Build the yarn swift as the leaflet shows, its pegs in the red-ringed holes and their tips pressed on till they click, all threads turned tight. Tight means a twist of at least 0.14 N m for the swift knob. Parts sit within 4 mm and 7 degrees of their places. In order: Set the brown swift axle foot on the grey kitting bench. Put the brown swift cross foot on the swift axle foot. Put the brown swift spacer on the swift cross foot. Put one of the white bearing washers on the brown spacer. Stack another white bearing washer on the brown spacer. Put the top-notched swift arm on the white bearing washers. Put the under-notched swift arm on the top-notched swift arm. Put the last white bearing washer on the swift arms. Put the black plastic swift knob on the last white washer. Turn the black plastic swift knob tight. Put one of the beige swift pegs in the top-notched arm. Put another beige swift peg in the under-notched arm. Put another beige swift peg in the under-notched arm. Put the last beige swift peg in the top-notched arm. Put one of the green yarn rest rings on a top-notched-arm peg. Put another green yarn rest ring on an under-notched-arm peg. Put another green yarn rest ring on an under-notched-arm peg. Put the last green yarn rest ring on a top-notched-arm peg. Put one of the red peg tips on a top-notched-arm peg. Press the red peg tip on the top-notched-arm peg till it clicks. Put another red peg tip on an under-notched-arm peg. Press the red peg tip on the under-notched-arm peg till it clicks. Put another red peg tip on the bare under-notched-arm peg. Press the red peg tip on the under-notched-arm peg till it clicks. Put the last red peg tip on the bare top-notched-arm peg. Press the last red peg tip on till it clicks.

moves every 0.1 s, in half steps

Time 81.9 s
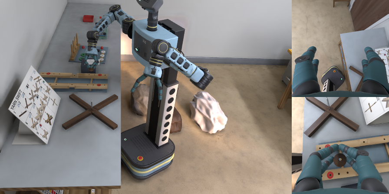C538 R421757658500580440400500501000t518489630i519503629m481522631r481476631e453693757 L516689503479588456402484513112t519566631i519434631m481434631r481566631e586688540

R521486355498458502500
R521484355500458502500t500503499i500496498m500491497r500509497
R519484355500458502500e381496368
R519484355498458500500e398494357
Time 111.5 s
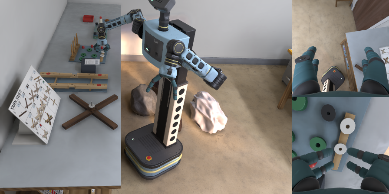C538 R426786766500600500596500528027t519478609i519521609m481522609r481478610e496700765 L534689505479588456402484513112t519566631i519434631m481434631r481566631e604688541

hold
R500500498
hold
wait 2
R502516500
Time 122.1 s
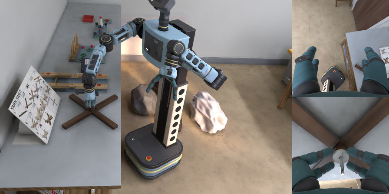C538 R433785586502600504494496600026t519478609i519521609m481522609r481479609e450706654 L534689505479588457402484513112t519566631i519434631m481434631r481566631e604687541

hold
R501482504
R501462504
R502442502
R502432502
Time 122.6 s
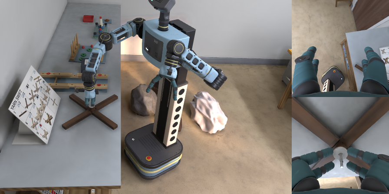C538 R433781586501600504494496600027t519478609i519521609m481522609r481479609e449703656 L534689505479588457402484513112t519566631i519434631m481434631r481566631e604687541

R502436502
R499448504
R501466504
hold
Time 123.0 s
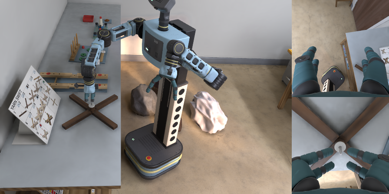C538 R433772586501600504494496600027t519478609i519521609m481522609r481479609e447698657 L534689505479588457402484513112t519566631i519434631m481434631r481566631e604687541

hold
hold
hold
Rt500498503i500502503m500502503r500498503
Rt500489513i500511513m500511513r500489513
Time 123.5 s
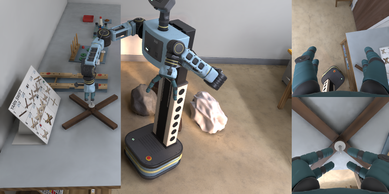C538 R433771586502600504494496600029t519477611i519522610m481523610r481478610e447698657 L534689505479588457402484513112t519566631i519434631m481434631r481566631e604687541

Rt500475520i500527521m500527521r500473521
Rt500462518i500536519m500536519r500464519
Rt500467510i500534511m500534511r500466511
Ri500523503m500523503r500477503
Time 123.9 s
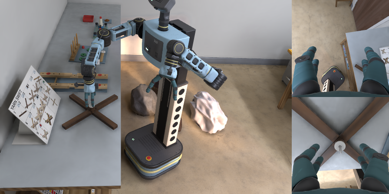C538 R433771586502600504494496600103t519438631i519558631m481559631r481442631e447698657 L534689505479588457402484513112t519566631i519434631m481434631r481566631e604687541

Rt500492500r500488500
hold
hold
R498472510
R494446519t500506500i500493500m500493500r500507500
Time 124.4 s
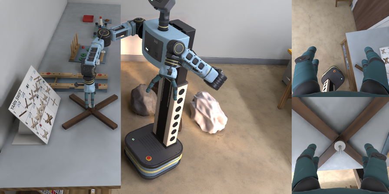C538 R433770586502600504494496600111t519434631i519566631m481566631r481434631e446698658 L534689505479588457402484513112t519566631i519434631m481434631r481566631e604687541

R482438551t500512500i500487500m500487500r500513500
R473446584e451458582 Le498502500
R462466611498500500500t500511500i500489500m500489500r500512500e448462610
R457482626t500511500i500489500m500488500r500512500
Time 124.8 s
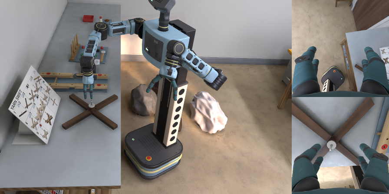C538 R429761597501600503494497600091t519446631i519553631m481554631r481447631e439691670 L534689505479588457402484513112t519566631i519434631m481434631r481566631e604688541

R456494632t500511500i500488500m500488500r500512500
R455498636500500500500t500510500i500488500m500488500r500512500
R455500636t500511500i500488500m500489500r500512500
R455500636t500511500i500488500m500488500r500512500
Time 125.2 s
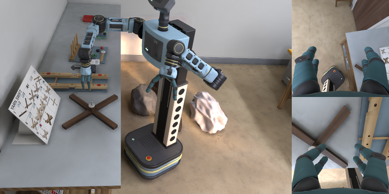C538 R421760618500600502494498600065t519459632i519540631m481541631r481460631e433688691 L534689505479588457402484513112t519566631i519434631m481434631r481566631e604688541

R453500635500498500500t500503500i500498500m500498500r500502500
R453500635t500504499i500493499m500493499r500507499
R453500635498500500500t500504500i500496500m500495500r500504500
R455500634t500504499i500495499m500495499r500505499
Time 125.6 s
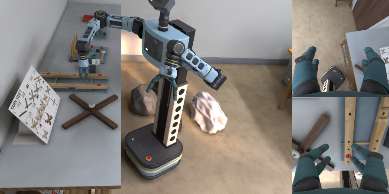C538 R414760640500600501493499600050t519466631i519533631m481533631r481467631e435688711 L534689505479588457402484513112t519566631i519434631m481434631r481566631e604688541

R455500634t500503500i500498500m500497500r500502500
R456500632500500500500t500503499i500495499m500495499r500505499
R454504631t500501500i500499500m500499500r500501500
R456514628r500500501
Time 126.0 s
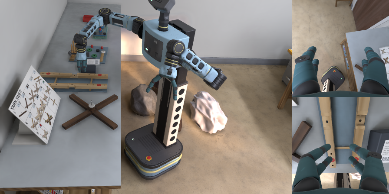C538 R406761662500600500493500600043t519470631i519529630m481529630r481471630e440690728 L534689505479588457402484513112t519566631i519434631m481434631r481566631e604688541

R461542613500498500500m500502501r500498501
R470566592
R480576561
R489570533e498508500
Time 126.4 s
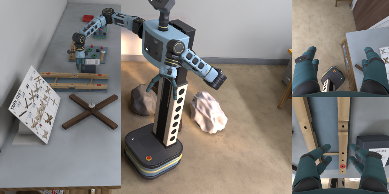C538 R400769678501600500492500600044t519469631i519530631m481531631r481469631e445693736 L534689505479588456402484513112t519566631i519434631m481434631r481566631e604688541

R497548514
hold
R502506502500500502500
hold
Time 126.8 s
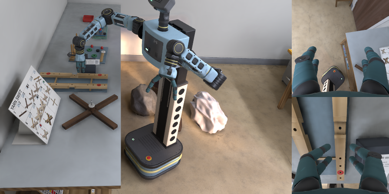C538 R400775680501600500492500600044t519469631i519530631m481531631r481469631e445693735 L534689505479588457402484513112t519566631i519434631m481434631r481566631e604688541

hold
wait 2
R502500500
R502500498
hold
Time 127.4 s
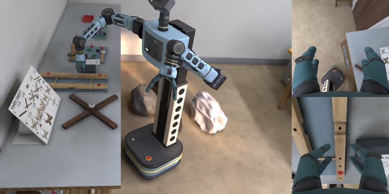C538 R400776680500600500492500600044t519469631i519530631m481531631r481469631e445693736 L534689505479588456402484513112t519566631i519434631m481434631r481566631e604688541

hold
hold
R504520501
R504542501
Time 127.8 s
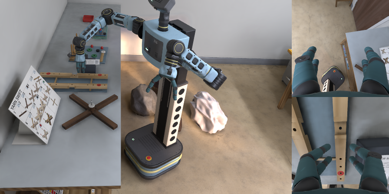C538 R400777679500600500492500600044t519469631i519530631m481531631r481469631e444693735 L534689505479588456402484513112t519566631i519434631m481434631r481566631e604688541

R504560503
R502562502
R502552502
R502538502
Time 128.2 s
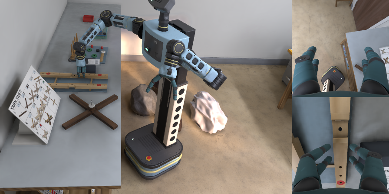C538 R400786679500600500492500600044t519469631i519530631m481531631r481469631e443696732 L534689505479588456402484513112t519566631i519434631m481434631r481566631e604688541

R504522501
hold
hold
Rt500505501i500496501m500495500r500505500
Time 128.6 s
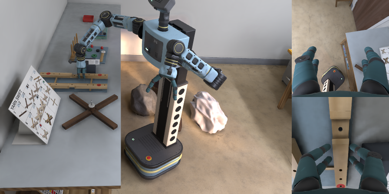C538 R400789679500600500492500600044t519470631i519530631m481531631r481469631e442697732 L534689505479588456402484513112t519566631i519434631m481434631r481566631e604688541

Rt500505501
Rt500505500i500496500m500494500r500506500
Rt500506500i500495500m500494500r500506500
Rt500506500i500494500m500494500r500506500
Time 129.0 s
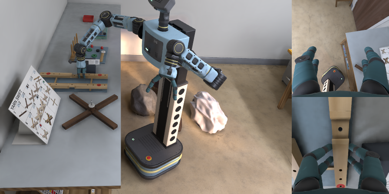C538 R400789679500600500492500600033t519476632i519526631m481525632r481475631e442697732 L534689505479588456402484513112t519566631i519434631m481434631r481566631e604688541

Rt500501500m500499500r500502500
Rt500514495i500478493m500477492r500522492
R500500502t500528486i500459477m500458476r500541477
Rt500538477i500449461m500448460r500552460
Rm500449461r500550461
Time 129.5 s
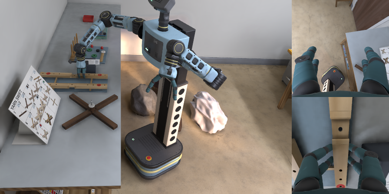C538 R400789679500600500492500600028t519478630i519523631m481523631r481478631e442697731 L534689505479588456402484513112t519566631i519434631m481434631r481566631e604688541

Rt500536479r500550462
hold
Rt500535480
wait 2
R502486500
R502472500
R502450500
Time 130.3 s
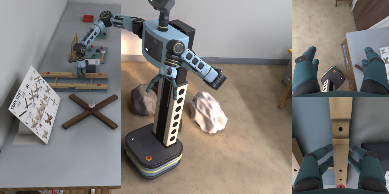C538 R400788680500600500492500600028t519479630i519523631m481523631r481478631e443696732 L533689505479588456402484513112t519566631i519434631m481434631r481566631e604688541

R504432499
R513408496500498502500
R526392491500494500500
R551390478500488500500
